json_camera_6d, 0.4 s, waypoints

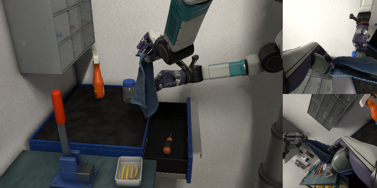R 96 -47 1030, -21 37 -90, -98 -15 16, 45, tips 15 17 122, 21 77 123, 4 77 123, -12 78 120, -28 80 107. L 18 -124 893, -57 35 74, -27 78 -57, 0, tips 16 -39 122, 19 -54 121, 5 -51 124, -13 -48 119, -28 -50 106. Camera 765, -2 -89 -45
{"right": {"position": [0.096, -0.047, 1.030], "rotation": [0.075, -0.915, -0.396, -0.975, -0.150, 0.161], "gripper": 0.045, "thumb": [0.015, 0.017, 0.122], "index": [0.021, 0.077, 0.123], "middle": [0.004, 0.077, 0.123], "ring": [-0.012, 0.078, 0.120], "little": [-0.028, 0.080, 0.107]}, "left": {"position": [0.018, -0.124, 0.893], "rotation": [0.780, 0.522, 0.346, -0.265, 0.776, -0.573], "gripper": 0.000, "thumb": [0.016, -0.039, 0.122], "index": [0.019, -0.054, 0.121], "middle": [0.005, -0.051, 0.124], "ring": [-0.013, -0.048, 0.119], "little": [-0.028, -0.050, 0.106]}}

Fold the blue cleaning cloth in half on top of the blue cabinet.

{"right": {"position": [0.064, -0.042, 1.020], "rotation": [-0.096, -0.857, -0.506, -0.994, 0.053, 0.099], "gripper": 0.022, "thumb": [0.016, 0.029, 0.120], "index": [0.021, 0.070, 0.123], "middle": [0.004, 0.072, 0.122], "ring": [-0.012, 0.073, 0.120], "little": [-0.028, 0.076, 0.108]}, "left": {"position": [0.018, -0.124, 0.893], "rotation": [0.780, 0.522, 0.346, -0.266, 0.776, -0.572], "gripper": 0.000, "thumb": [0.019, -0.069, 0.106], "index": [0.020, -0.036, 0.113], "middle": [0.005, -0.041, 0.119], "ring": [-0.013, -0.048, 0.119], "little": [-0.028, -0.050, 0.106]}}
